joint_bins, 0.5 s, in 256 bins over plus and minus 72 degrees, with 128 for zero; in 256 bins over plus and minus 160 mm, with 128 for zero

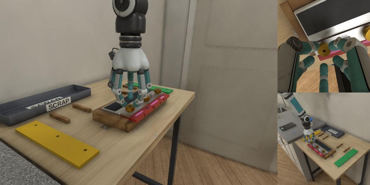R joints 18 44 113 0 23 167, 503 -147 83, 0 0 -100, -100 9 0, 39, tips 0 -28 147, 27 -9 147, 16 22 147, -16 23 147, -26 -9 146. Torso joints 882. Base. Camera 396 293 258, 17 -93 -32, -98 -19 3

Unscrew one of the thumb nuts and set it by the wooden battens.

128 130 127 128 127 129 63 128 128 128 128 128 128 128 128 128 128 128 128 128 128 128 128 128 128 128
